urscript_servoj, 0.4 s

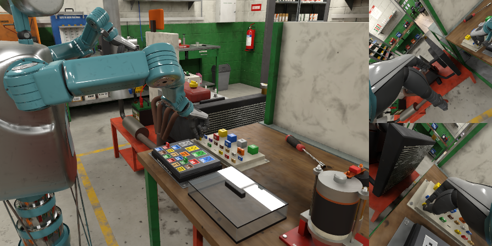R joints 108 19 -127 88 -131 49 -84, 617 -101 37, 9 0 -100, 100 0 9, 0, tips 15 37 125, 16 55 127, 6 43 74. L joints 98 47 -56 128 73 -108 71, 443 187 288, 0 0 -100, -100 0 0, 96, tips 15 12 123, 21 -106 124, 4 -106 125. Torso joints 288. Base. Camera 72 -958 480, 45 82 -36, 87 -49 -2
servoj([1.8783, 0.3268, -2.2103, 1.5378, -2.2793, 0.8505, -1.4698]) # right
rq_move(255) # right
set_thumb([0.015, 0.037, 0.125]) # right
set_index([0.016, 0.055, 0.127]) # right
set_middle([0.006, 0.043, 0.074]) # right
servoj([1.7033, 0.8168, -0.9753, 2.2301, 1.2685, -1.8932, 1.2324]) # left
rq_move(0) # left
set_thumb([0.015, 0.012, 0.123]) # left
set_index([0.021, -0.106, 0.124]) # left
set_middle([0.004, -0.106, 0.125]) # left
set_torso([0.288])
set_base([0.000, 0.000, 0.0000])

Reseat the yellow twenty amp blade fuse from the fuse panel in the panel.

servoj([1.8896, 0.3329, -2.2084, 1.5479, -2.2705, 0.8542, -1.4759]) # right
set_thumb([0.017, 0.052, 0.119]) # right
set_index([0.019, 0.042, 0.121]) # right
set_middle([0.006, 0.043, 0.071]) # right
set_base([0.000, 0.000, -0.0001])
